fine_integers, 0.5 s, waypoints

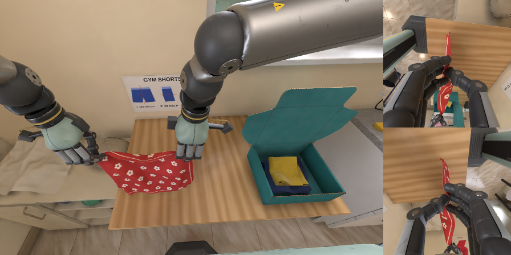R 383 -4 330, 0 14 -99, -100 0 0, 0, tips 0 -5 143, 23 3 144, 0 11 147, -23 3 145. L 386 257 331, -1 -15 -99, 100 2 -1, 0, tips 0 5 143, 23 -2 145, 0 -12 148, -23 -2 145. Base. Camera 133 -3 715, 66 -4 -75, -6 -100 0
38288,-391,32994,-21527,21434,1558,0,0,-537,14298,2303,336,14405,0,1133,14741,-2303,344,14483,38608,25732,33063,21239,21752,-1682,0,0,495,14293,2303,-177,14462,0,-1151,14779,-2303,-222,14464,0,0,0

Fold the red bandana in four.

38297,-398,32991,-21526,21431,1555,0,0,9,14058,2303,377,14449,0,282,14423,-2303,315,14427,38619,25728,33063,21238,21751,-1677,0,0,-98,14012,2303,-161,14463,0,-149,14379,-2303,-213,14453,-9,-2,0
